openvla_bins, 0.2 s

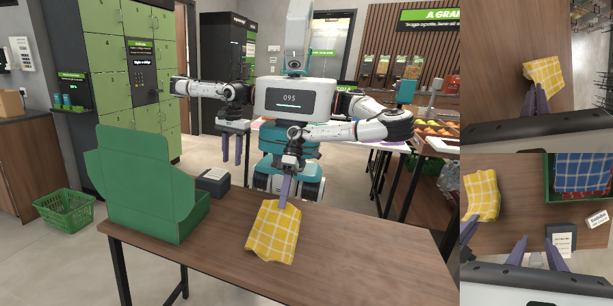R 7 29 958, -2 93 36, -81 -23 54, 45. L 182 182 861, -24 96 -17, -33 -24 -91, 3. Base. Camera 558, 2 -93 -36

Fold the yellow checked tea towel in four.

128 128 128 128 128 128 90 132 131 140 123 127 130 3 128 128 128
